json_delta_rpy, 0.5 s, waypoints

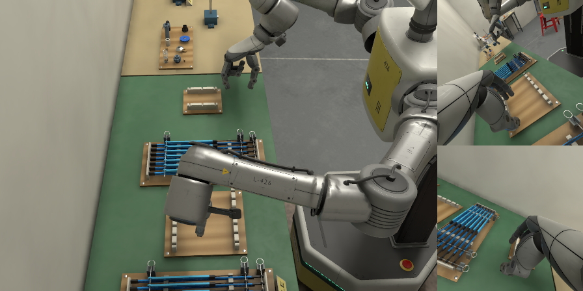R 516 -38 136, 1 21 -98, 100 -7 0, 31, tips 13 18 134, 16 84 136, 7 47 80, -11 43 71. L 633 424 125, 0 -1 -100, 5 100 -1, 49, tips 13 -18 134, 25 -84 136, 7 -84 136, -11 -44 71. Base. Camera 622 1062 1002, -3 -70 -71, -100 4 0

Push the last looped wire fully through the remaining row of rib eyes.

{"done": true}
